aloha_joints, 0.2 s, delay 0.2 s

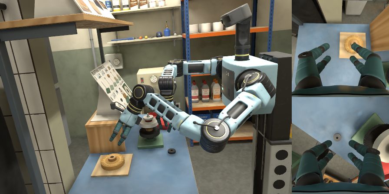R joints 93 7 -93 91 -89 86 -48, 419 62 142, 4 3 -100, 66 -75 0, 39, tips 19 -28 131, 19 28 131, -19 28 131, -19 -28 131. L joints 57 39 -41 95 -137 87 -55, 631 237 194, 57 0 -82, 0 -100 0, 51, tips 19 34 131, 19 -34 131, -19 -34 131, -19 34 131. Torso joints 730. Base. Camera 426 1066 611, 8 -95 -29, -99 -6 -9
[0.992, 0.676, -0.724, 1.657, -2.393, 1.527, -0.963, 0.46, 0.019, 0.034, 0.131, 0.019, -0.034, 0.131, -0.019, -0.034, 0.131, -0.019, 0.034, 0.131, 1.627, 0.128, -1.619, 1.582, -1.551, 1.497, -0.834, 0.35, 0.019, -0.028, 0.131, 0.019, 0.028, 0.131, -0.019, 0.028, 0.131, -0.019, -0.028, 0.131, 0.730, 0.000, 0.000, 0.000]

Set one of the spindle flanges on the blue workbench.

[0.993, 0.676, -0.725, 1.656, -2.393, 1.527, -0.963, 0.46, 0.019, 0.034, 0.131, 0.019, -0.034, 0.131, -0.019, -0.034, 0.131, -0.019, 0.034, 0.131, 1.742, 0.358, -1.527, 1.721, -1.601, 1.480, -0.769, 0.60, 0.019, -0.042, 0.131, 0.019, 0.041, 0.131, -0.019, 0.041, 0.131, -0.019, -0.042, 0.131, 0.730, 0.000, 0.000, 0.000]
